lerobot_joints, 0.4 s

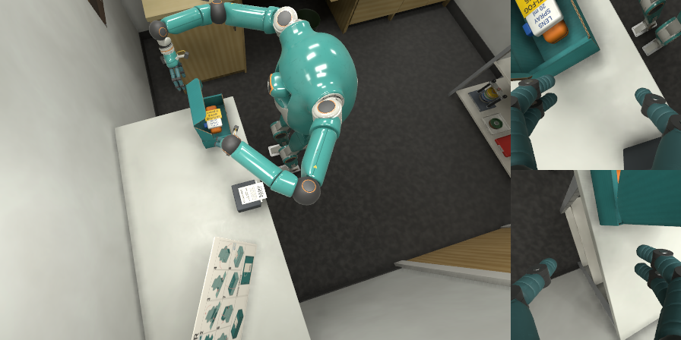R joints 80 56 -44 71 98 -98 -47, 558 -227 150, -6 37 -93, 19 92 35, 92, tips 0 -55 145, 12 54 147, -12 54 146. L joints 89 79 -70 115 110 -68 19, 425 171 141, 2 -38 -92, -82 53 -23, 92, tips 0 55 146, 12 -54 147, -12 -54 146. Torso joints 469. Base. Camera 430 604 1145, -7 -28 -96, -96 29 -1
{"right_j1.pos": 79.8, "right_j2.pos": 56.0, "right_j3.pos": -43.5, "right_j4.pos": 70.8, "right_j5.pos": 98.5, "right_j6.pos": -97.9, "right_j7.pos": -47.1, "right_grip.pos": 73, "right_thumb_x.pos": 0.0, "right_thumb_y.pos": -54.8, "right_thumb_z.pos": 145.2, "right_index_x.pos": 11.5, "right_index_y.pos": 53.8, "right_index_z.pos": 146.5, "right_middle_x.pos": -11.5, "right_middle_y.pos": 53.8, "right_middle_z.pos": 146.5, "left_j1.pos": 89.3, "left_j2.pos": 78.7, "left_j3.pos": -69.7, "left_j4.pos": 115.3, "left_j5.pos": 110.3, "left_j6.pos": -68.1, "left_j7.pos": 19.2, "left_grip.pos": 73, "left_thumb_x.pos": 0.0, "left_thumb_y.pos": 55.0, "left_thumb_z.pos": 145.9, "left_index_x.pos": 11.5, "left_index_y.pos": -54.0, "left_index_z.pos": 146.7, "left_middle_x.pos": -11.5, "left_middle_y.pos": -53.8, "left_middle_z.pos": 146.4, "t1.pos": 468.9, "forward.pos": 0.0, "left.pos": 0.0, "turn_left.pos": 0.0}

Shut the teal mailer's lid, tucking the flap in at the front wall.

{"right_j1.pos": 83.0, "right_j2.pos": 54.4, "right_j3.pos": -45.4, "right_j4.pos": 70.7, "right_j5.pos": 101.4, "right_j6.pos": -98.3, "right_j7.pos": -37.3, "right_grip.pos": 73, "right_thumb_x.pos": 0.0, "right_thumb_y.pos": -55.1, "right_thumb_z.pos": 145.2, "right_index_x.pos": 11.5, "right_index_y.pos": 53.7, "right_index_z.pos": 146.4, "right_middle_x.pos": -11.5, "right_middle_y.pos": 54.2, "right_middle_z.pos": 146.4, "left_j1.pos": 91.3, "left_j2.pos": 66.1, "left_j3.pos": -68.2, "left_j4.pos": 87.6, "left_j5.pos": 113.7, "left_j6.pos": -79.5, "left_j7.pos": -8.3, "left_grip.pos": 73, "left_thumb_x.pos": 0.0, "left_thumb_y.pos": 55.0, "left_thumb_z.pos": 145.8, "left_index_x.pos": 11.5, "left_index_y.pos": -54.4, "left_index_z.pos": 146.7, "left_middle_x.pos": -11.5, "left_middle_y.pos": -53.9, "left_middle_z.pos": 146.3, "t1.pos": 469.2, "forward.pos": 0.0, "left.pos": 0.1, "turn_left.pos": 0.0}
